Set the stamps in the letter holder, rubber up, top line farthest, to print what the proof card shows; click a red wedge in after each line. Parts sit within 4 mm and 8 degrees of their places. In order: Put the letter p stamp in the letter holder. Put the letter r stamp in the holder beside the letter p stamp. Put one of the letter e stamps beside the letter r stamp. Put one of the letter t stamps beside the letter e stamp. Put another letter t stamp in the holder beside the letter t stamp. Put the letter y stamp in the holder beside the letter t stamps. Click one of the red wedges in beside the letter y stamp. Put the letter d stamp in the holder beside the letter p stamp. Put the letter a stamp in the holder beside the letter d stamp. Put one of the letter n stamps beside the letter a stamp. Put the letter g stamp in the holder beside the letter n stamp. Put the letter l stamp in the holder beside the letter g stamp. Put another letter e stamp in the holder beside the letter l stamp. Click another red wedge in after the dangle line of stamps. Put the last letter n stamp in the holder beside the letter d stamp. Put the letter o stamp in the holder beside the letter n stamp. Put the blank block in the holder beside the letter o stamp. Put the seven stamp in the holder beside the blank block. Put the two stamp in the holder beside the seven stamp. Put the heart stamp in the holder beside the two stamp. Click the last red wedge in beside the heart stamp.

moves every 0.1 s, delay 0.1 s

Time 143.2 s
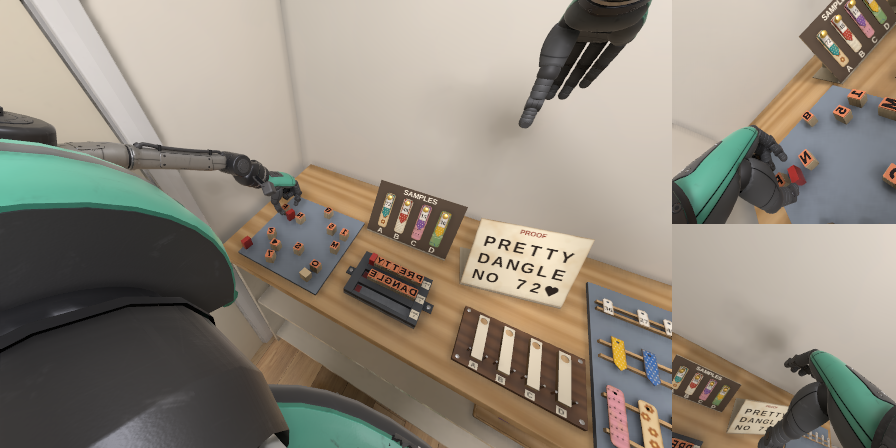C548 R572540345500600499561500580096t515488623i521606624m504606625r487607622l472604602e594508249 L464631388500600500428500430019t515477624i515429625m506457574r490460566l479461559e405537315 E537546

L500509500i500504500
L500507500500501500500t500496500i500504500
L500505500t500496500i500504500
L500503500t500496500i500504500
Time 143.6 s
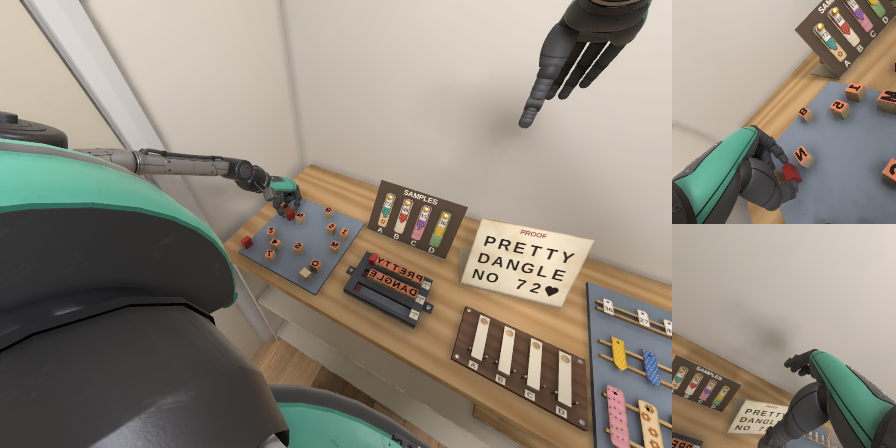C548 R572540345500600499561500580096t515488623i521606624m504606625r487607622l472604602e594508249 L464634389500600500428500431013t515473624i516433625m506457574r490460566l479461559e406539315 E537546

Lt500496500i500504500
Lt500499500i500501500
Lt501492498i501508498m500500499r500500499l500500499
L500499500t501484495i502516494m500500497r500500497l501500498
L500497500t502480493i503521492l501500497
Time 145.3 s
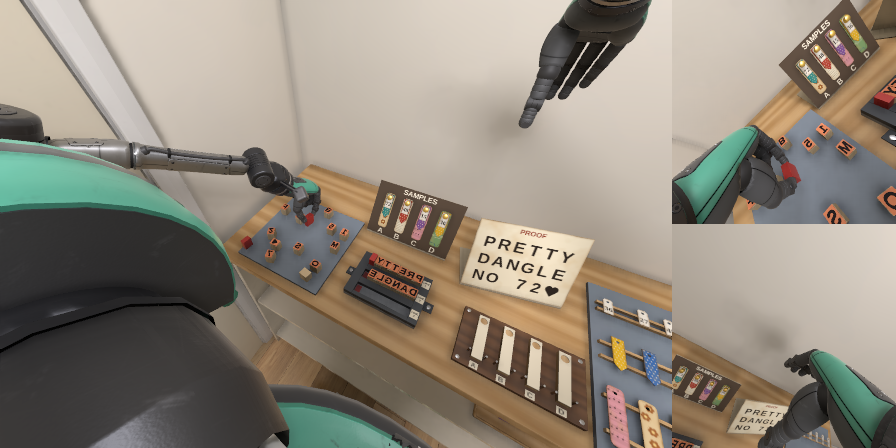C548 R572540345500600499561500580096t515488623i521606624m504606625r487607622l472604602e594508249 L482624371497600495434494425008t515470624i515437625m506456564r490459557l479460551e405535314 E537546

L545499459497493503500e517525512
L545500459497494503500
L545501460497494503500
L539504463497495503500
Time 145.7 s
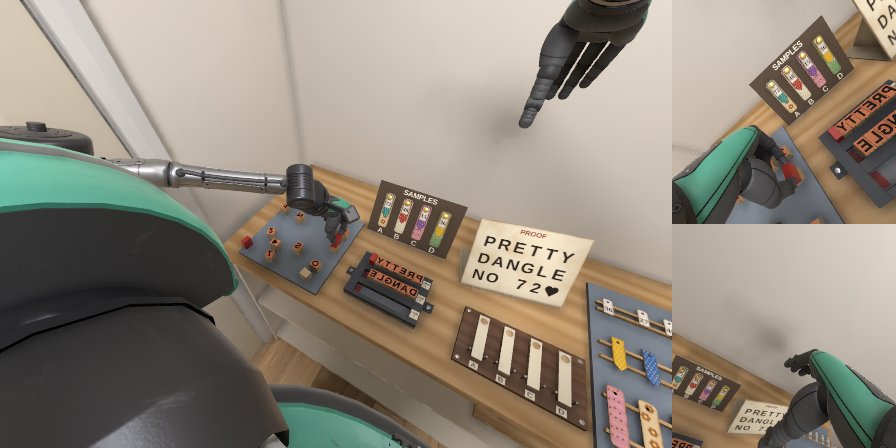C548 R572540345500600499561500580096t515488623i521606624m504606625r487607622l472604602e594508249 L502624353493599490442488419009t515470624i515437625m506456563r490458556l478459551e411546319 E537546

L533506470497496502500
L522509479498497501500
L512510488499498501500
L505509495
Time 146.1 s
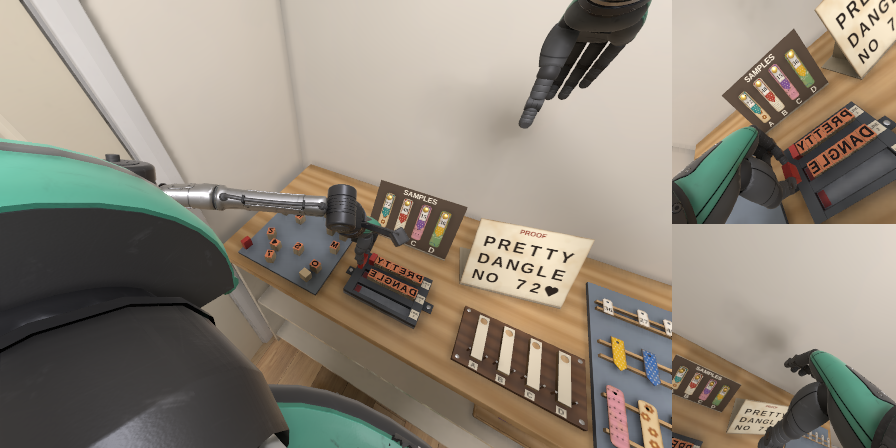C548 R572540345500600499561500580096t515488623i521606624m504606625r487607622l472604602e594508249 L516627339491599485448483416009t515470624i515437625m506456563r490458556l478459551e423560322 E537546

L501507498
hold
L500501500
hold
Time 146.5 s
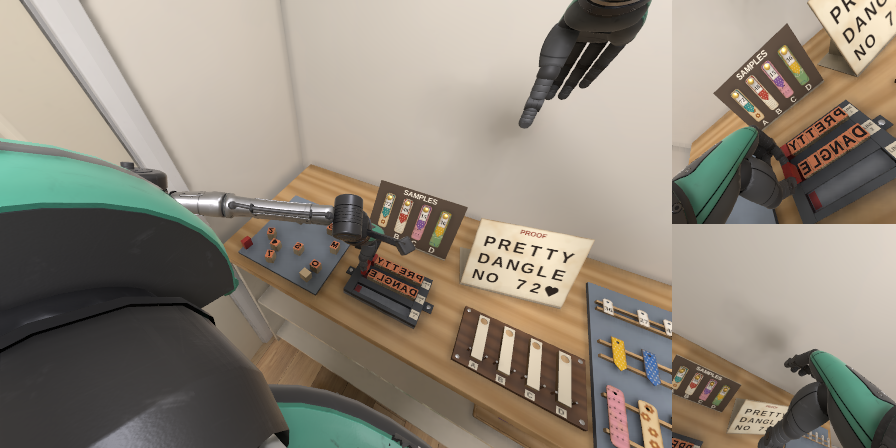C548 R572540345500600499561500580096t515488623i521606624m504606625r487607622l472604602e594508249 L517629338491598485449482416009t515470624i515437625m506456563r490458556l478459551e424561322 E537546

hold
hold
L500501499501500499500
L500502497502500499500
L500503497
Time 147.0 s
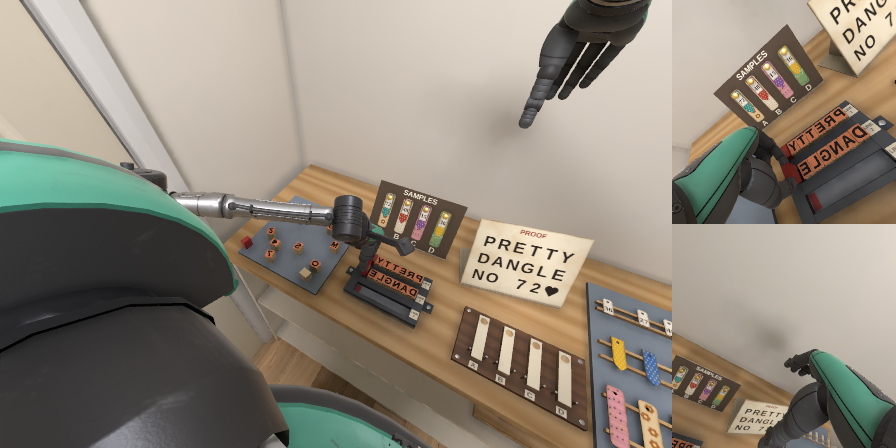C548 R572540345500600499561500580096t515488623i521606624m504606625r487607622l472604602e594508249 L517630338491599486449483416009t515470624i515437625m506456563r490458556l478459551e424561322 E537546

L501504498t501480493m500499499r500499499l500499500
L501504500
L502503502
L501502502502500499500
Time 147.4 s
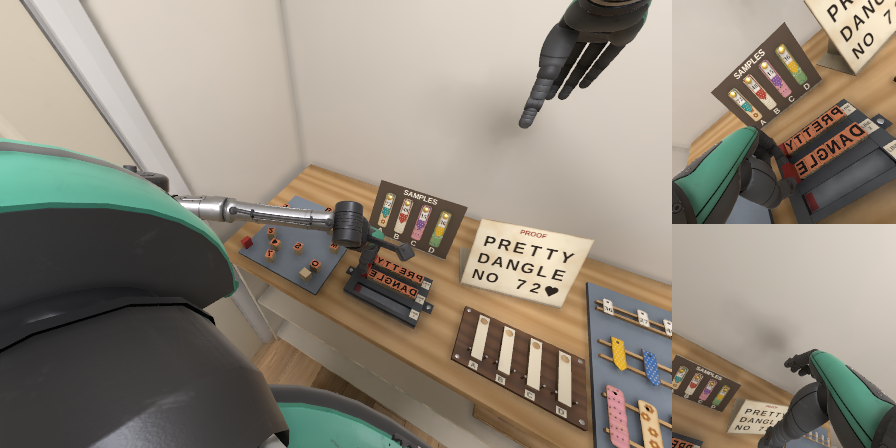C548 R572540345500600499561500580096t515488623i521606624m504606625r487607622l472604602e594508249 L517632338491599487449484416009t515470624i515437625m506455562r490457556l478458551e424562321 E537546

L500502500504500497500
L498503498506500496500
L497504497507500496500
L498505497508500495500
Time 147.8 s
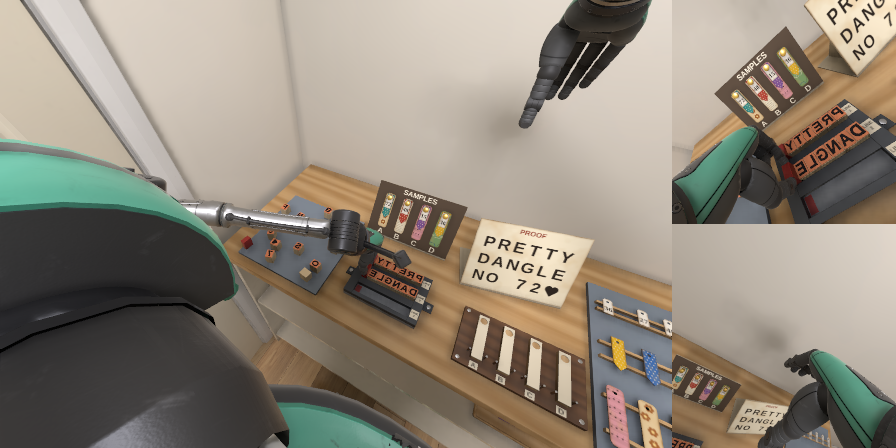C548 R572540345500600499561500580096t515488623i521606624m504606625r487607622l472604602e594508249 L517633338495600493448492415009t515470624i515437625m506455562r490457556l478458551e423562321 E537546

L498505496507500496500
L499503497505500497500e497499499
hold
hold
